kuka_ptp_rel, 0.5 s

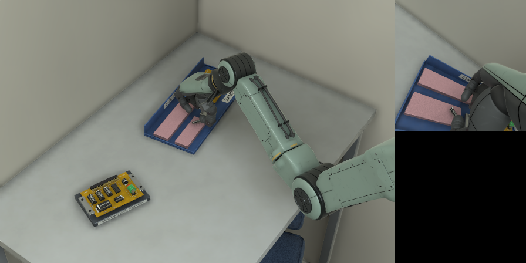R joints 20 28 86 5 -75 -14, 724 -200 36, 1 -7 -100, 99 -12 2, 18, tips 22 30 128, 23 83 130, 8 52 90, -13 48 79. Torso joints 721. Base. Camera -57 782 1193, 45 -56 -69, -78 -63 1

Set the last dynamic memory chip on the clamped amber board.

PTP_REL {A1 5.55, A2 7.34, A3 -12.57, A4 21.09, A5 -7.60, A6 -34.43}
GRIP(18.0)
